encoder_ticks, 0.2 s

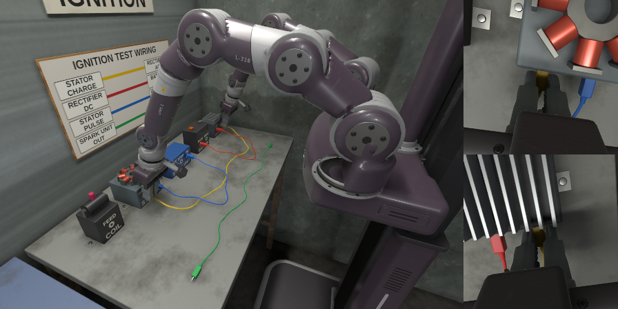R joints 20 64 -2 86 16 18 -34, 555 -351 52, 27 0 -96, -1 -100 0, 12. L joints 3 53 15 84 4 14 -7, 556 209 53, 26 0 -97, 0 -100 0, 12. Torso joints 761. Base. Camera 119 619 535, 32 -79 -53, -92 -39 1
2274,2776,2029,3028,2232,2253,1658,12,2081,2654,2214,3000,2092,2208,1972,12,761,0,0,2048

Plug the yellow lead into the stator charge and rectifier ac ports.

2275,2758,2038,3046,2250,2233,1639,0,2081,2638,2223,3018,2096,2182,1968,0,761,1,0,2048
